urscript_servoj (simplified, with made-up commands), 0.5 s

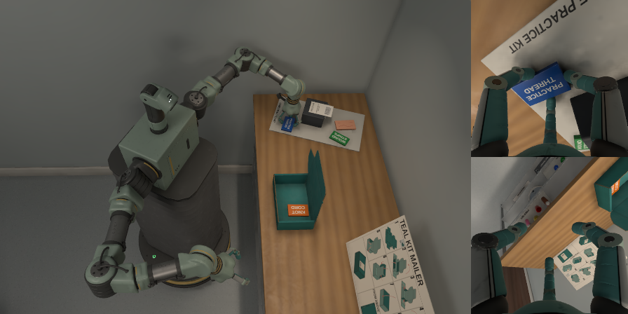R joints 124 67 -118 112 -95 71 157, 494 -296 1062, 33 33 -88, 62 63 47, 81, tips 0 -49 146, 42 24 147, -42 24 147. L joints 76 87 -90 93 116 -91 -48, 365 581 874, 0 0 -100, -15 99 0, 55, tips 0 34 145, 33 -16 146, -32 -15 145. Torso joints 364. Base. Camera 678 -665 2356, -26 51 -82, 89 45 0
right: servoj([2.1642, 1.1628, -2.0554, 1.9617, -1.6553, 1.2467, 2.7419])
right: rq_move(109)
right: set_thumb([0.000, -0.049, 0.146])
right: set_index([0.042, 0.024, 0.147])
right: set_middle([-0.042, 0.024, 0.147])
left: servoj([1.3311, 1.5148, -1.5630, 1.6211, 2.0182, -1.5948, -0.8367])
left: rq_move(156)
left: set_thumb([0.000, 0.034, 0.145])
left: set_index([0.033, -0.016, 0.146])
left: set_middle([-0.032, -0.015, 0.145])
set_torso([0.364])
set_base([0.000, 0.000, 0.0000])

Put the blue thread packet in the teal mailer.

right: rq_move(108)
right: set_thumb([0.000, -0.050, 0.147])
right: set_index([0.042, 0.024, 0.146])
right: set_middle([-0.042, 0.025, 0.146])
left: rq_move(187)
left: set_thumb([0.000, 0.024, 0.142])
left: set_index([0.008, -0.008, 0.138])
left: set_middle([-0.008, -0.011, 0.138])
set_base([0.000, 0.000, 0.0003])
